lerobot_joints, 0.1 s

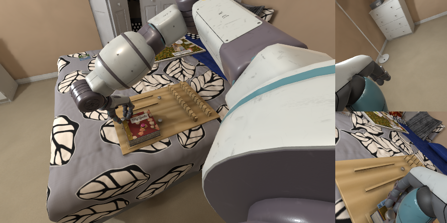R joints -42 126 50 115 70 -95 155, 632 -387 771, -1 -1 -100, -5 -100 1, 25, tips 22 35 153, 33 80 154, 9 80 154. L joints 91 44 -23 104 50 -104 27, 790 338 1073, 0 0 -100, -100 0 0, 119, tips 22 14 152, 30 -130 154, 6 -130 154. Torso joints 347. Base. Head -60 45. Camera 203 -70 1299, 35 -61 -71, -87 -50 0
{"right_j1.pos": -42.0, "right_j2.pos": 126.2, "right_j3.pos": 50.0, "right_j4.pos": 114.9, "right_j5.pos": 70.0, "right_j6.pos": -95.1, "right_j7.pos": 155.1, "right_grip.pos": 21, "right_thumb_x.pos": 21.7, "right_thumb_y.pos": 34.8, "right_thumb_z.pos": 153.4, "right_index_x.pos": 33.3, "right_index_y.pos": 80.3, "right_index_z.pos": 154.3, "right_middle_x.pos": 8.8, "right_middle_y.pos": 80.4, "right_middle_z.pos": 154.4, "left_j1.pos": 90.8, "left_j2.pos": 44.2, "left_j3.pos": -23.2, "left_j4.pos": 104.5, "left_j5.pos": 49.6, "left_j6.pos": -103.7, "left_j7.pos": 27.4, "left_grip.pos": 100, "left_thumb_x.pos": 21.5, "left_thumb_y.pos": 13.7, "left_thumb_z.pos": 151.9, "left_index_x.pos": 29.9, "left_index_y.pos": -129.6, "left_index_z.pos": 153.6, "left_middle_x.pos": 5.8, "left_middle_y.pos": -130.1, "left_middle_z.pos": 154.5, "t1.pos": 347.4, "forward.pos": 0.0, "left.pos": 0.0, "turn_left.pos": 0.0, "pan.pos": -60.1, "tilt.pos": 44.9}

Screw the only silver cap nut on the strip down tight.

{"right_j1.pos": -37.5, "right_j2.pos": 120.1, "right_j3.pos": 44.1, "right_j4.pos": 122.8, "right_j5.pos": 52.2, "right_j6.pos": -84.2, "right_j7.pos": 132.1, "right_grip.pos": 21, "right_thumb_x.pos": 21.8, "right_thumb_y.pos": 35.0, "right_thumb_z.pos": 153.4, "right_index_x.pos": 33.3, "right_index_y.pos": 80.3, "right_index_z.pos": 154.2, "right_middle_x.pos": 8.8, "right_middle_y.pos": 80.6, "right_middle_z.pos": 154.5, "left_j1.pos": 91.0, "left_j2.pos": 44.2, "left_j3.pos": -23.2, "left_j4.pos": 104.5, "left_j5.pos": 49.5, "left_j6.pos": -103.8, "left_j7.pos": 27.5, "left_grip.pos": 100, "left_thumb_x.pos": 21.5, "left_thumb_y.pos": 13.7, "left_thumb_z.pos": 151.9, "left_index_x.pos": 29.9, "left_index_y.pos": -129.6, "left_index_z.pos": 153.6, "left_middle_x.pos": 5.8, "left_middle_y.pos": -130.1, "left_middle_z.pos": 154.5, "t1.pos": 346.6, "forward.pos": -0.2, "left.pos": 0.0, "turn_left.pos": 0.0, "pan.pos": -59.9, "tilt.pos": 45.0}
